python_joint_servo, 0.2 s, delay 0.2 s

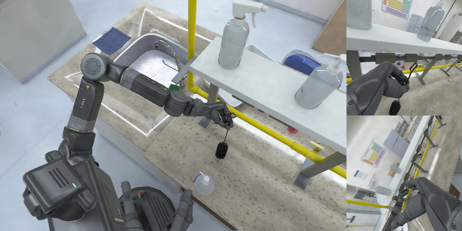R joints 149 49 -57 111 -78 95 -25, 241 -122 651, 49 86 -14, 80 -51 -32, 96, tips 15 -12 123, 21 106 124, 4 106 125, -13 107 122, -28 104 102. L joints -47 147 57 103 69 -31 130, 567 32 339, 27 -76 -59, -94 -34 0, 0, tips 15 -39 124, 22 -51 126, 4 -53 125, -12 -47 122, -28 -49 109. Torso joints 340. Camera 256 -204 1063, 18 45 -87, 89 -46 -5
right.servo_j([2.597, 0.860, -0.992, 1.931, -1.361, 1.663, -0.440])
right.gripper.move(0.096)
right.move_thumb(0.015, -0.012, 0.123)
right.move_index(0.021, 0.106, 0.124)
right.move_middle(0.004, 0.106, 0.125)
right.move_ring(-0.013, 0.107, 0.122)
right.move_little(-0.028, 0.104, 0.102)
left.servo_j([-0.812, 2.562, 0.998, 1.790, 1.208, -0.543, 2.269])
left.gripper.move(0.000)
left.move_thumb(0.015, -0.039, 0.124)
left.move_index(0.022, -0.051, 0.126)
left.move_middle(0.004, -0.053, 0.125)
left.move_ring(-0.012, -0.047, 0.122)
left.move_little(-0.028, -0.049, 0.109)
torso.move(0.340)

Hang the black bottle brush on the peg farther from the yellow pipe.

left.servo_j([-0.784, 2.564, 0.997, 1.774, 1.276, -0.544, 2.217])
left.move_thumb(0.015, -0.046, 0.122)
left.move_index(0.021, -0.048, 0.124)
left.move_middle(0.004, -0.050, 0.124)
